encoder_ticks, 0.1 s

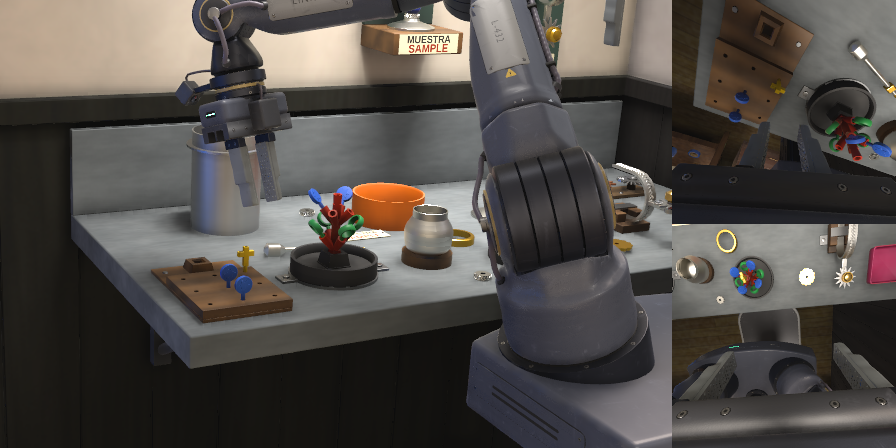R joints -35 0 3 95 -16 98 37, 307 -133 327, 0 0 -100, 0 -100 0, 110. L joints -28 58 -88 82 36 93 -30, 431 351 119, -31 -11 -94, 37 -93 -1, 31. Torso joints 501. Base. Camera -792 911 499, 84 -46 -29, -46 -88 6
1652,2043,2078,3127,1866,3161,2468,110,1732,2713,1050,2977,2462,3102,1706,31,501,0,0,2048

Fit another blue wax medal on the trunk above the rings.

1652,2043,2078,3129,1866,3159,2469,110,1764,2710,1074,2990,2427,3050,1585,31,502,0,0,2048
